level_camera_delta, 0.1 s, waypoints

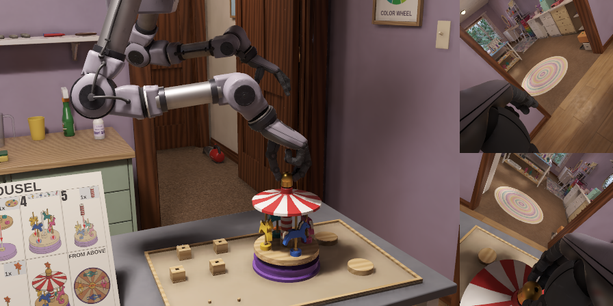R 123 378 1126, 0 100 1, 99 0 15, 21, tips 14 26 124, 22 63 126, 5 62 125, -12 41 57, -27 38 53. L 130 302 1762, 7 100 0, -99 7 -7, 96, tips 15 12 123, 26 -105 124, 5 -106 125, -16 -106 122, -40 -102 103. Base. Camera 612, -1 28 96, 100 2 0

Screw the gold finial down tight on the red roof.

R499502501499534500486t502519495i499489497m500494498r500500500l500500500 L500500500500500501500 B500500500
